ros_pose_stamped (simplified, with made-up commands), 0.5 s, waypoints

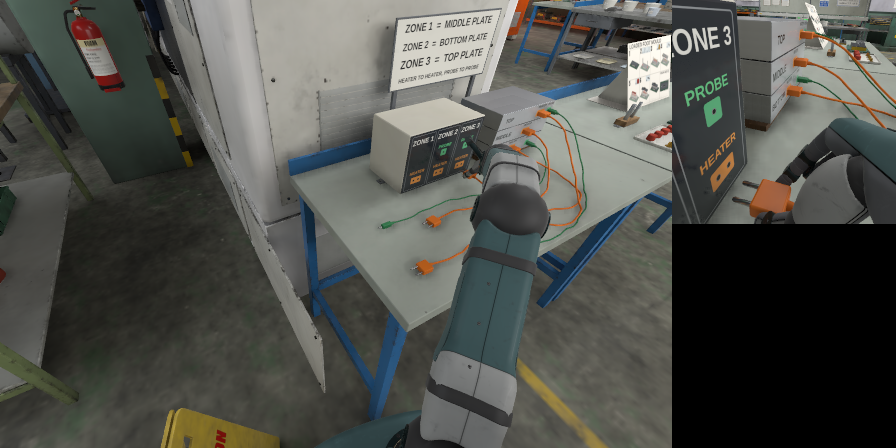R 707 -486 46, 60 12 -79, 20 -98 1, 15, tips 16 26 124, 15 67 126, 7 45 62. Base. Head -15 42. Camera 21 151 575, 72 -19 -67, -26 -97 0
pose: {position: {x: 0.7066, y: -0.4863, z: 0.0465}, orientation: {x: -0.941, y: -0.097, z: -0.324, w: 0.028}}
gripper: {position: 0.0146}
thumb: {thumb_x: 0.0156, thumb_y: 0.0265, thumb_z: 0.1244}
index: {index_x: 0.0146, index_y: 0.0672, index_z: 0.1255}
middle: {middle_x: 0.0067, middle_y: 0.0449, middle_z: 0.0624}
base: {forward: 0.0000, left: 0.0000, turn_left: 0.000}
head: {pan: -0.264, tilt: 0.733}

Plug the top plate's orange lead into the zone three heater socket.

pose: {position: {x: 0.7135, y: -0.4920, z: 0.0466}, orientation: {x: -0.941, y: -0.101, z: -0.321, w: 0.025}}
gripper: {position: 0.0001}
thumb: {thumb_x: 0.0167, thumb_y: 0.0384, thumb_z: 0.1214}
index: {index_x: 0.0166, index_y: 0.0552, index_z: 0.1225}
middle: {middle_x: 0.0067, middle_y: 0.0450, middle_z: 0.0623}
head: {pan: -0.262, tilt: 0.730}
